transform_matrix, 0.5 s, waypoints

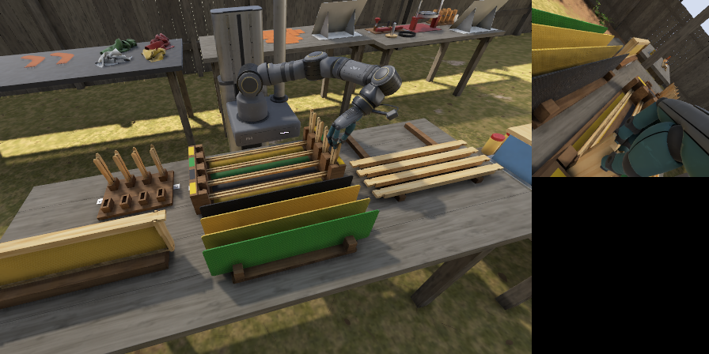R 479 189 159, 2 -13 -99, 8 -99 13, 5, tips 13 31 105, 19 49 107, 3 48 107. Base. Camera 1029 -165 613, -71 16 -69, 24 97 -3
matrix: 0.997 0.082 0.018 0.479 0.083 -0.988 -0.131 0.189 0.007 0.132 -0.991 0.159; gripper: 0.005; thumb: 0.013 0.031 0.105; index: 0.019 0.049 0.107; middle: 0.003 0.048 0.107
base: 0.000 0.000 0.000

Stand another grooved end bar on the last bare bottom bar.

matrix: 0.996 0.082 0.017 0.478 0.083 -0.988 -0.130 0.189 0.006 0.131 -0.991 0.156; gripper: 0.004; thumb: 0.013 0.030 0.105
